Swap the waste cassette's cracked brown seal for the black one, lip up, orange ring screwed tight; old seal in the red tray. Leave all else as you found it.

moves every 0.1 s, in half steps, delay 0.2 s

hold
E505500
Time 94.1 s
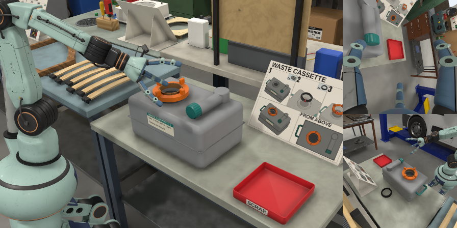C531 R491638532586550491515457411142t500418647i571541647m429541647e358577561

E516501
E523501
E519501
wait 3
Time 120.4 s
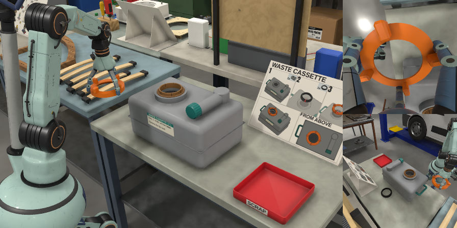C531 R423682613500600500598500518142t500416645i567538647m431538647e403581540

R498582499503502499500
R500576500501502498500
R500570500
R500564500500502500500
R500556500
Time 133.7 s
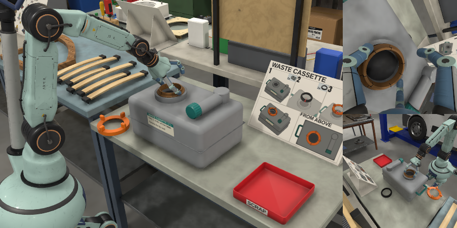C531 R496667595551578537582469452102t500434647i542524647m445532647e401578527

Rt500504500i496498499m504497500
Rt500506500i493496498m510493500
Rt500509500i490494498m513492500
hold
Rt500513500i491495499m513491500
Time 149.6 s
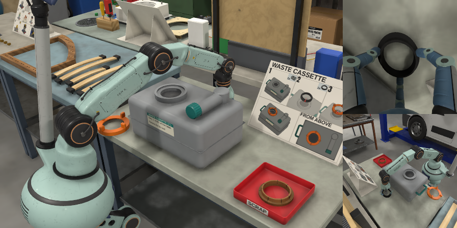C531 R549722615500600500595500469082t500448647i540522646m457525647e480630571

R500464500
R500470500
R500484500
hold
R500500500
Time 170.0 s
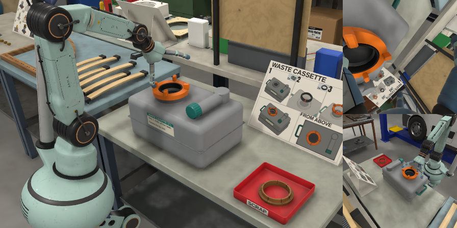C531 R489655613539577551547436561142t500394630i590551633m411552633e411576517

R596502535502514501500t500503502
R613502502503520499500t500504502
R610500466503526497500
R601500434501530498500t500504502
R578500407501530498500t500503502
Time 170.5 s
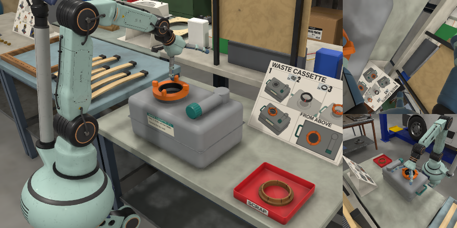C531 R512656623543577547553437557142t500395630i590551633m411552633e427578535

R552502391501530498500t500502502
R516502383499528497500
R483502390499522497500t500499500
R449502410499514497500
R423502433498504499500t500498498
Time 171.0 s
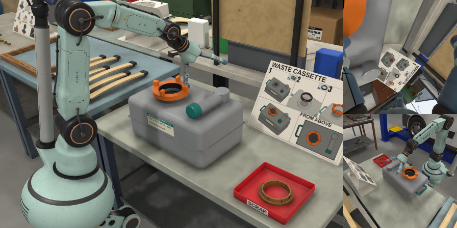C531 R526656596554577534566436540142t500399633i590551633m411552633e425577533

R403500469498492499500t500497498
R393500508498480499500
R392502548497468501500t500496497
R401502580499460502500
R423500603499460502500
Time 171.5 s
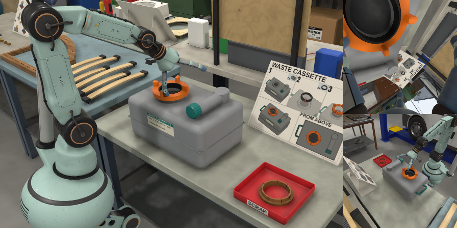C531 R503656587553576537562435544142t500398633i590551633m411552633e404576520

R449500614499462502500t500498498
R487500613501472503500
R522500603503484503500
R558500581504498501500t500501501
R587502557502508501500t500503503
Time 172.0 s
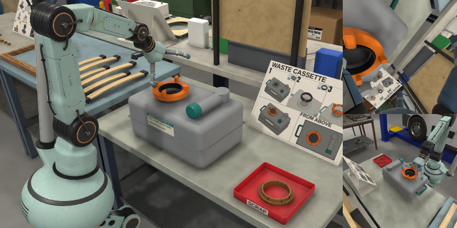C531 R490656618538577551545436563142t500393628i590551633m411552633e416576523

R605502521502516501500t500504504
R612502485503524499500t500505504
R609500449503530497500t500505504
R593500420501530496500t500505504
R566500399501530498500
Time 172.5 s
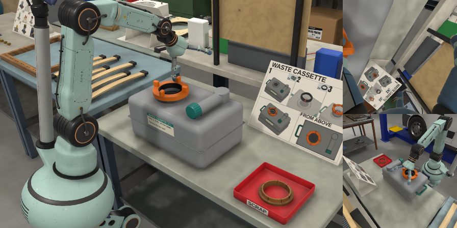C531 R517656620545577544556437553142t500395630i590551633m411552633e429579537

R536500388501528498500t500503502
R499500384499524497500
R466502395498520499500t500500499
R438502419t500498498
R413502449498500499500
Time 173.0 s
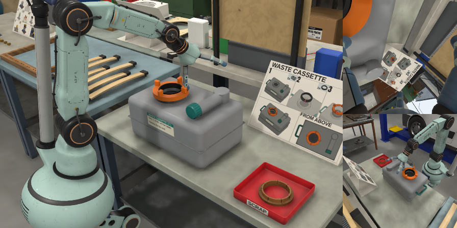C531 R524656591555577533567436538142t500400634i590551633m411552633e419576530

R397502488498486499500t500496497
R389502525498474499500t500496497
R398500564498464499500t500496497
R409500593499458502500t500496497
R436502610501460503500t500497498
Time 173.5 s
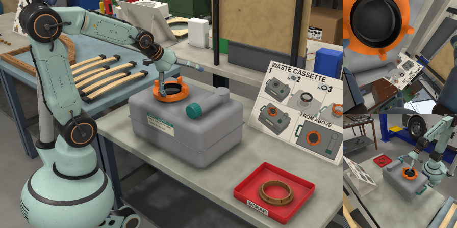C531 R500657589552576539561435546142t500398632i590551633m411552633e404576518

R465502615501466503500
R502500612501478503500t500499500
R538500598501490503500
R572500569502502501500t500502502
R598500542504512499500t500504503
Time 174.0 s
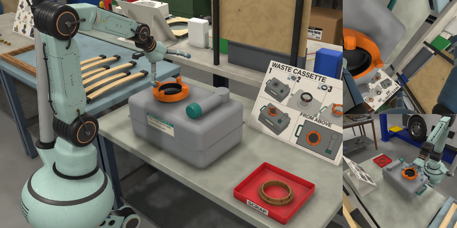C531 R490657618538577551545436563142t500392628i590551633m411552633e415576521

R610500504503520499500
R611502468503526499500t500505504
R598502435503530499500t500505504
R584500409501532498500t500505503
R554500404499528497500t500504502
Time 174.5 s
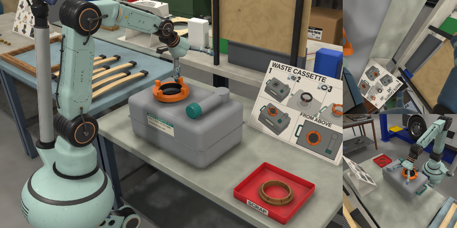C531 R520657618546577544557436552142t500395631i590551633m411552633e429579537

R529500410499522497500
R510502442499514497500
R501502477t500499499
Rt500498499
R502502501t500497498
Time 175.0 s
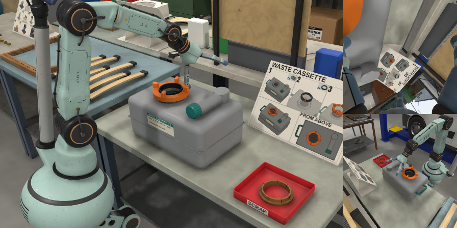C531 R527657600554577535565436541142t500400633i590551633m411552633e426578534

Rt500497498
Rt500497498
R499500502500498500500t500501502i496498502m503498502
R502488507497496503500t500505504i496498503m504497503
R506474513491494508500t500504502i494497504m506496504
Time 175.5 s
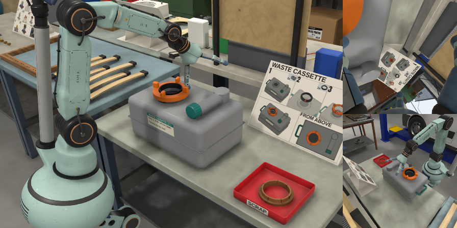C531 R528657600554577535565436542142t500397632i589551633m411552633e426578534

R488476511482492517500t500509505i488494507m512493507
R461486502475488526500t500501501i498499502m502499502
R433508491471484533500t500501502i498499502m501499502
R413528483466480540500t500500501i500500501m500500501
R406536478466480542500t500503503m502499502
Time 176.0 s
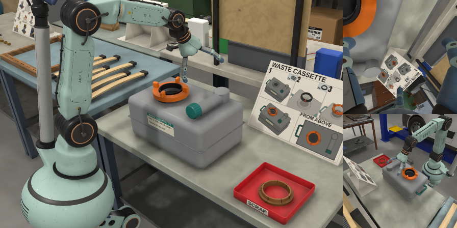C531 R522653601539588525569454555142t500404637i581547639m419547639e428578536

R409534477471482539500t500504504
R416532475477484533500t500504502i495497503m505497503
R426530476481488526500t500502501i500500501m501500500
R445536480488492517500
R468546488m498501499
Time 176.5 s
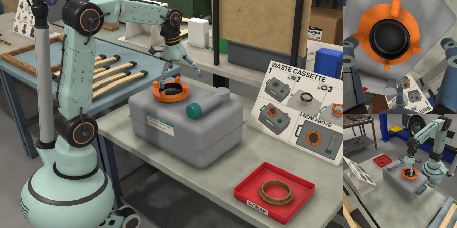C531 R496663593504600502567496574142t500408640i578545641m422545641e429579537

R487546494499500504500
R496540499
R500530500
R500524500
R500514500
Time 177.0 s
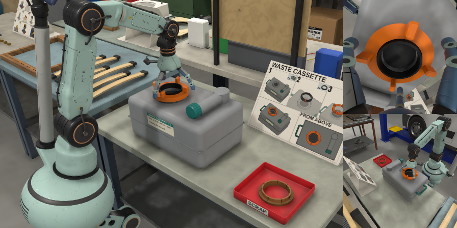C531 R492673591500600500566500575142t500408640i580546641m420546640e430579538

hold
hold
Rt500504503i494497504m502499502
Rt500505504i493496505m503498503
Rt500505503i493496504m504498503
Rt500505502i493496503m505497503
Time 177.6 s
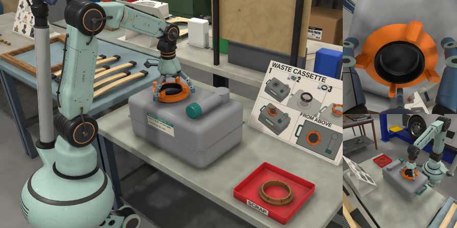C531 R492676591500600500566500575142t500410642i578545643m421546641e431580539

Rt500504502i494496502m506497504
Rm505497503
Rt500502501i499499500m504497502
Rt500503501m505497501
Rt500502500i498499501m501500500
